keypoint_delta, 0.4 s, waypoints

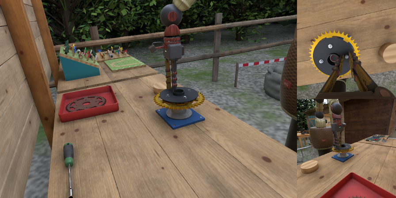R 82 306 800, 0 100 0, -22 0 97, 19. Base. Camera 435, -3 41 91, 100 8 0

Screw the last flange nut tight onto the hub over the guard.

R500501501524499516476499482 B500500500
